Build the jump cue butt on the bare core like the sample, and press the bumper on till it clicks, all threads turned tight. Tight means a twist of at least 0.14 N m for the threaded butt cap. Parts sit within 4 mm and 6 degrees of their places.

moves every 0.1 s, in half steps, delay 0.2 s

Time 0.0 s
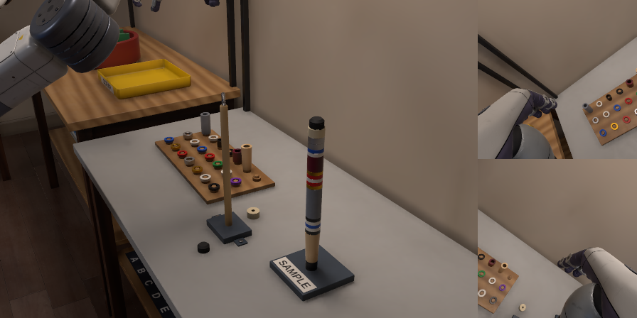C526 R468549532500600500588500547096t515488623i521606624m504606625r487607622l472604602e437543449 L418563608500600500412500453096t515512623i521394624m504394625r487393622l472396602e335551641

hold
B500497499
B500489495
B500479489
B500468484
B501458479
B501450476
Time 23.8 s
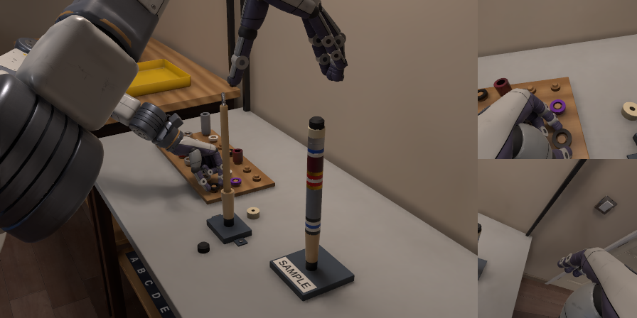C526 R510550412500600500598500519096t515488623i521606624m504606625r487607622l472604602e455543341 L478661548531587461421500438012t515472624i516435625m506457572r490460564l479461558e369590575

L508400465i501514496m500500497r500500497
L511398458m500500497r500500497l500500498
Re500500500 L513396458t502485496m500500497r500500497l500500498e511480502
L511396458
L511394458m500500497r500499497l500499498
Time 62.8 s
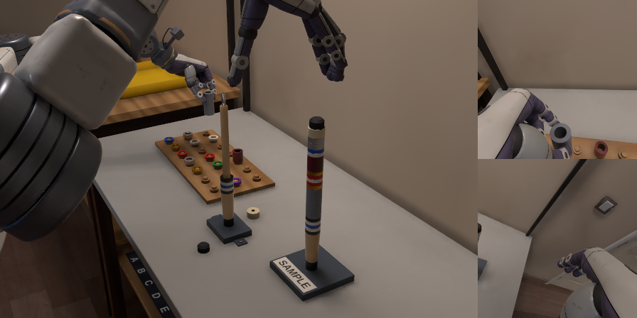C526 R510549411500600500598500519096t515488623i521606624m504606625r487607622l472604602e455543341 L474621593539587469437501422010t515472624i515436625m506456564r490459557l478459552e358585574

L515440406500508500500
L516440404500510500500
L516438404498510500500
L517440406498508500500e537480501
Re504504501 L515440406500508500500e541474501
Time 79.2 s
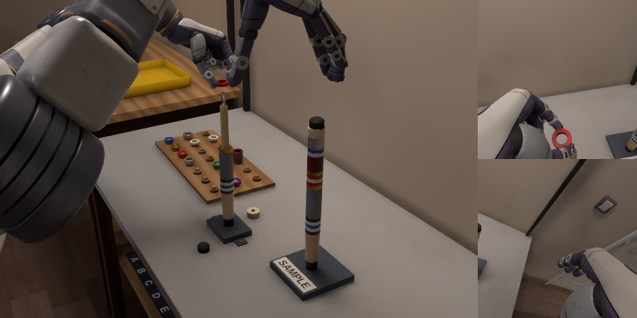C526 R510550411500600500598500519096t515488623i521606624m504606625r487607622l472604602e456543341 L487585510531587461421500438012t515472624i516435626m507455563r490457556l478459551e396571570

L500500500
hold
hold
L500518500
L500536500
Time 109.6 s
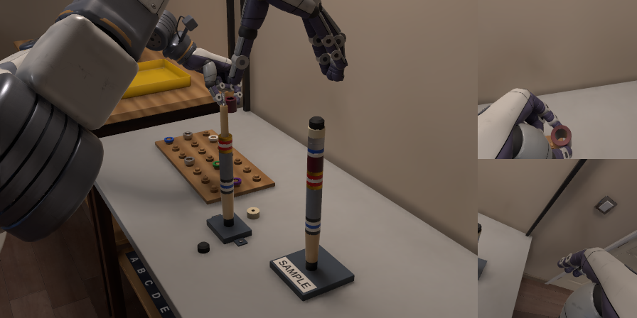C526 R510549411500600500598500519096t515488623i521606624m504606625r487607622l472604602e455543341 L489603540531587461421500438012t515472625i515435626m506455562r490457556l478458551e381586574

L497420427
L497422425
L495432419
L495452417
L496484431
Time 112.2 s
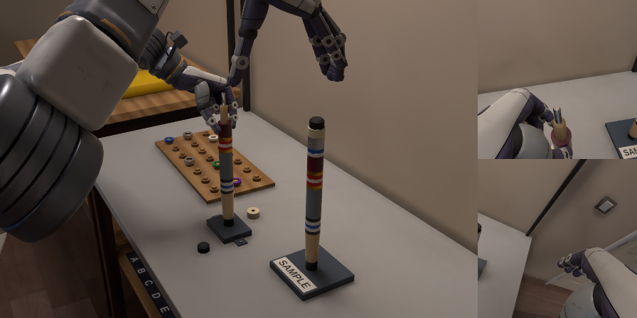C526 R510549411500600500598500519096t515488623i521606624m504606625r487607622l472604602e455543341 L487607509531587460421500439013t516473625i515435625m506455562r490457556l478458551e396587571

L470500548500498500500t499509500i500490500m500500502r500501502l500501501
L462502566500496500500m500501507r500503503l501502505
L468516583500496500500t500505500m500502508r500502506l500501503
L481534595500496500500m500501507r500501504l501501506
L491544601500496500500m500500505r500500503l501501504
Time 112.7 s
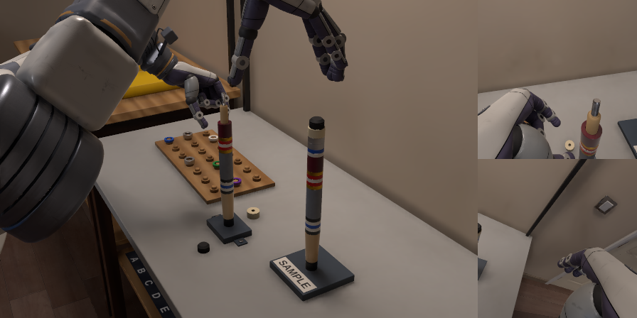C526 R509549411500600500598500519096t515488623i521606624m504606625r487607622l472604602e455543341 L480608523532587461422500437026t515482625i515425626m506457568r490460559l478460554e380587574

L495544600500496500500m500499504r500500502
L495544600500496500500r500500502l500500502
L495544600500494500500r500500502
L492544598500494500500r500500502l500500501
L493546600r500500502
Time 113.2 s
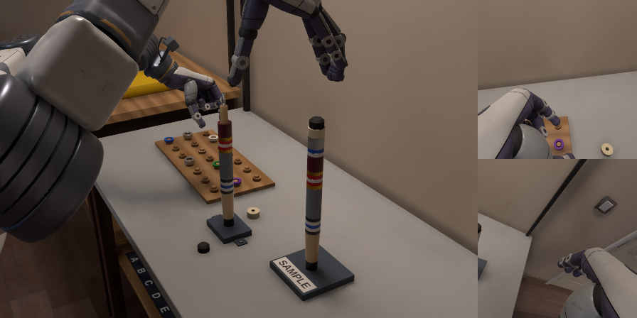C526 R510549411500600500598500519096t515488623i521606624m504606625r487607622l472604602e455543341 L478620549533586462425500434027t515482625i515424626m506456574r490460563l478460559e364586575

L495546600500496500500r500500502
L495544600502494500500
L495544600502494500500
L495546600500494500500
L495546600
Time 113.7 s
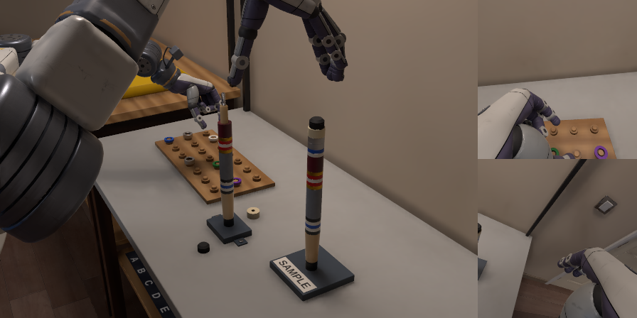C526 R510549411500600500598500519096t515488623i521606624m504606625r487607622l472604602e455543341 L477632576534587464428500431027t515482625i515424626m506456574r490460566l479461559e359586574

L495546600500496500500
L494544598502494500500
L493544600502494500500
L492546598500494500500
L495548600e544516502
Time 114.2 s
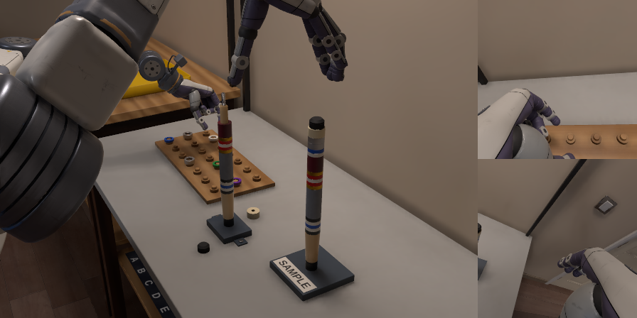C526 R510549411500600500598500519096t515488623i521606624m504606625r487607622l472604602e455543341 L475643602536587465430500428027t515482625i515424626m506456574r490460566l479461559e364589575

L496556587502496500500
L497560573502496500500
L496566544i500501500
L499556521502498500500
L499534506
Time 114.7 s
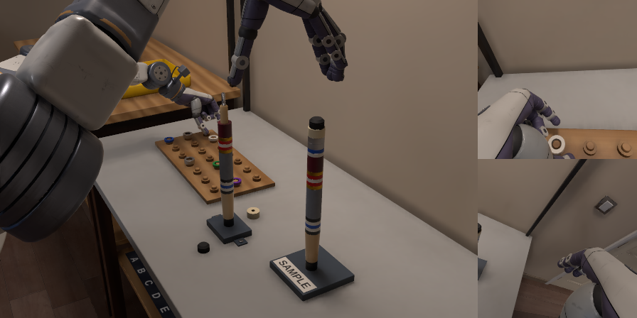C526 R510550411500600500598500519096t515488623i521606624m504606625r487607622l472604602e455543341 L474658622537586466433499426027t515482625i515424626m506456574r490460566l479461559e376595574

hold
hold
hold
hold
L500502500t499487500i500513500
hold
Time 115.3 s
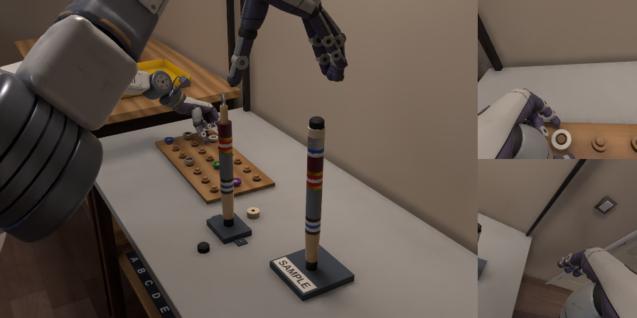C526 R510549411500600500598500519096t515488623i521606624m504606625r487607622l472604602e455543341 L474663623537587467433500426027t515482625i515425626m506456574r490460566l479461559e377597574

L500502500t500487500i501514500
Lt500494499i500503499
Lt501494498i501508498m500500499r500500499
L500498500t501489496i502513496m500500497r500500497l500500497
L501474494t502485495i503517494l501500497
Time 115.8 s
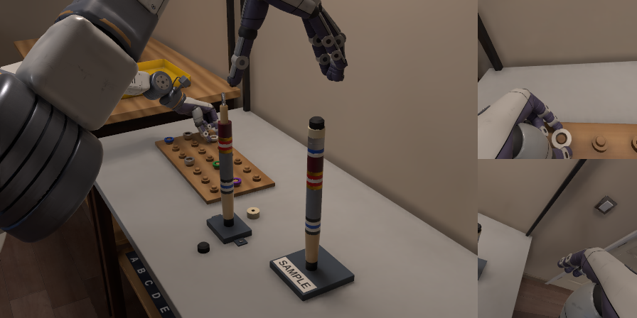C526 R510549411500600500598500519096t515488623i521606624m504606625r487607622l472604602e455543341 L474663623537587467433500426012t515472625i515434626m506456574r490460566l479461559e377597574

L502446481m500500497r500500497
L505430454500502500500t501483495i502516495m500500497r500500497l501499498
L509430424500504500500m500500497l500500498
L511434409500506500500t502483496m500500497r500500497l500500498
L511436407498506500500t502484496m500500497r500500497l500500498
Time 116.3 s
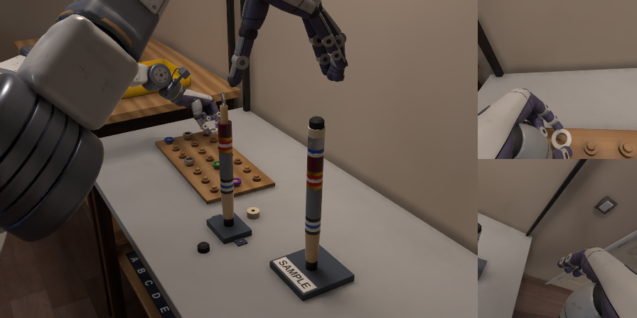C526 R510549411500600500598500519096t515488623i521606624m504606625r487607622l472604602e455543341 L475652616537587466432500426012t515472624i515436625m506456570r490460562l479460556e369591575

L511434407498504500500
L511434407498504500500m500500497r500499497l500499498
L511434407500506500500
L511434407500506500500m500500497l500499498
L511434407
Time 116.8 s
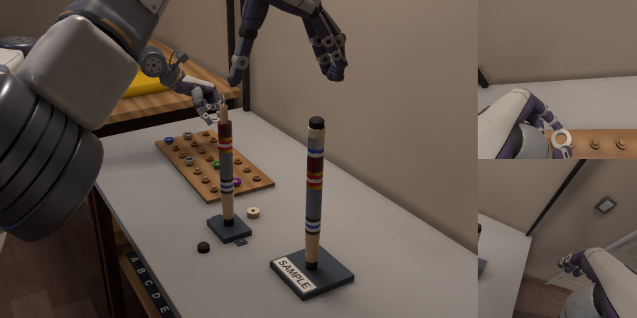C526 R510549411500600500598500519096t515488623i521606624m504606625r487607622l472604602e455543341 L478635592536587465430500429012t515472625i515436626m506456566r491459558l479460553e362587574

L511438409498504500500m500499498r499499499l500499499
L513434407498506500500
L513434407498506500500
L511434407500506500500r500498499
L511436407500506500500
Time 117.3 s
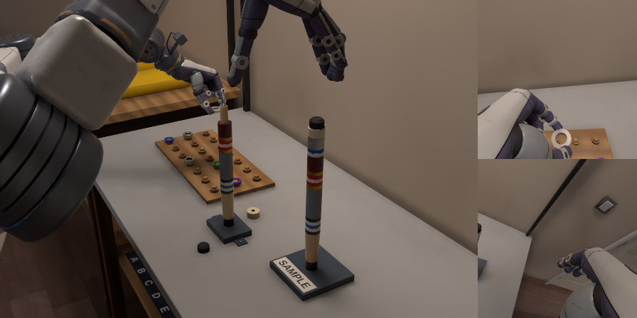C526 R510549411500600500598500519096t515488623i521606624m504606625r487607622l472604602e455543341 L481617567534587463427500432012t515472625i515436626m507455563r490458556l478458551e364586575

Re500500500 L511436407500506500500e546492502
L511436407498506500500e553488500
L511434407e559486496
L513436407500504500500
L513436408500506500500
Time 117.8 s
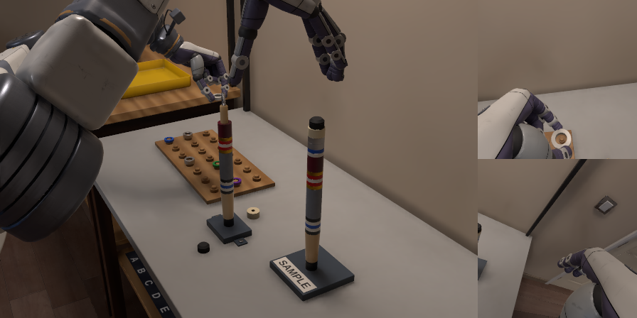C526 R510549411500600500598500519096t515488623i521606624m504606625r487607622l472604602e455543341 L483600543533586462424500435012t515472625i515436626m507455563r490457555l478458551e376584575

L511438407
L511448407500504500500
L511462407500504500500
L509490426
L507512449e532492488
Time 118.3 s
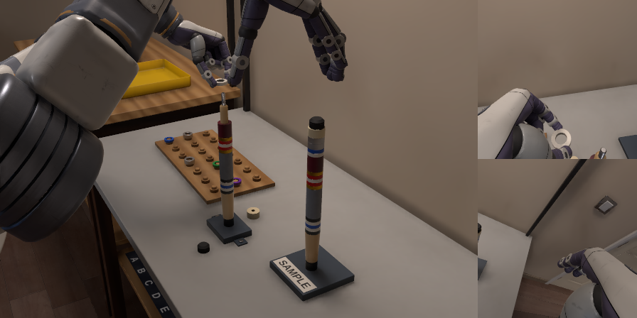C526 R510549411500600500598500519096t515488623i521606624m504606625r487607622l472604602e455543341 L486585518531587461422500438012t515472625i515436626m507455563r490457555l478458551e396579571

L502516475
hold
hold
L500500500
hold
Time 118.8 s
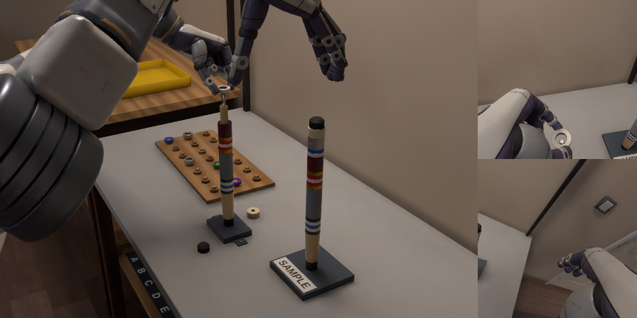C526 R510549412500600500598500519096t515488623i521606624m504606625r487607622l472604602e455543341 L487586509531587461421500438012t515472625i515436626m507455563r490457555l478458551e400578569

L502512500
L502530500
L500544500
L500550500
L500552500
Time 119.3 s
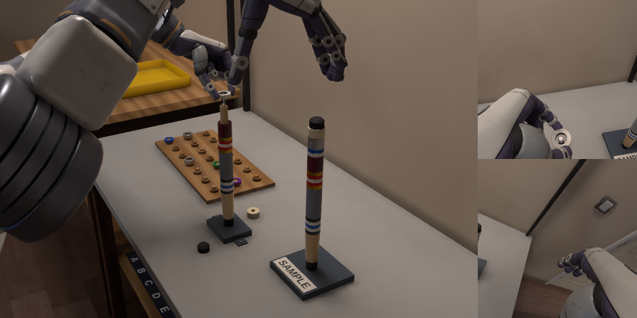C526 R510549411500600500598500519096t515488623i521606624m504606625r487607622l472604602e455543341 L487591509531587461421500439012t515472625i515436626m507455563r490457555l478458551e399580570

L500556500
L500544500
L500522500
hold
hold
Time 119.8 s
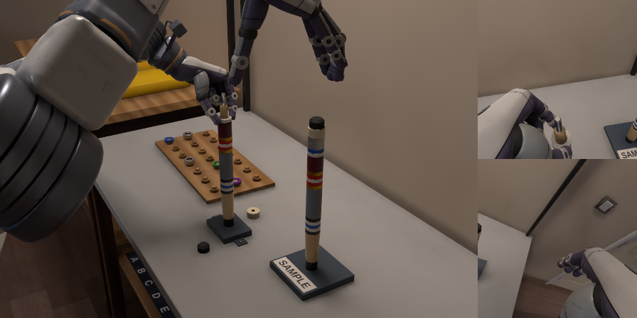C526 R510549411500600500598500519096t515488623i521606624m504606625r487607622l472604602e455543341 L487603509531586460421500439012t515472625i515436626m507455563r490457555l478458551e397585571

hold
L500500502t501492498i501508498
L497502505t500499500i500501500
L489500515t500502500i500498500
L480498527t500504500i500496500
L465500551t499509499i500489499m500500502r500501502l500501501
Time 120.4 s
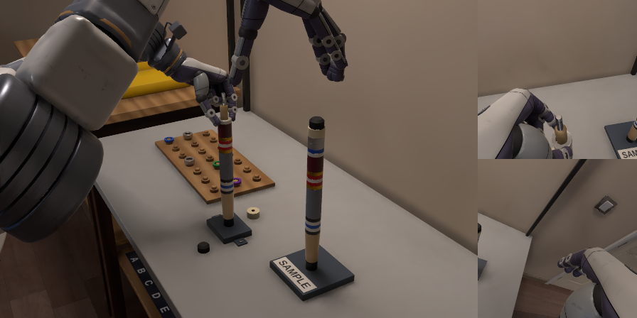C526 R510550411500600500598500519096t515488623i521606624m504606625r487607622l472604602e455543341 L487603510531587460421500439014t515474625i515435626m507455563r490457555l478458551e395585571

L453506573m500503504r500504503l500500503
L453520587t500505500i500493500m500502507r500501505l500501503
L458536594i500498500m500502508r500501504l501502506
L463546597m500500506r500500507
L464550599i500501500m500499505l500500503
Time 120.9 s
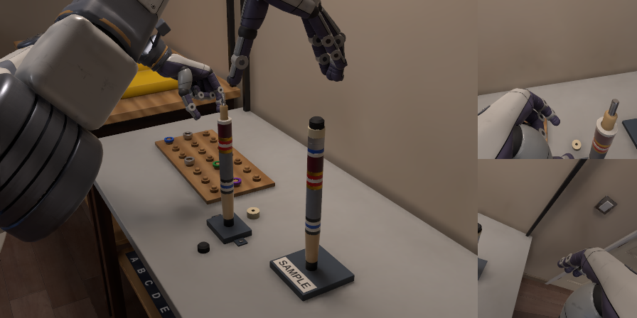C526 R509549411500600500598500519096t515488623i521606624m504606625r487607622l472604602e455543341 L476607529531586460421500439027t515482624i515424625m507457569r490459560l478460555e372585575

L464550599l500500502
L462548599
L462548599r500500501e433492487
L463548597l501500501e445494486
L464548599e456496488
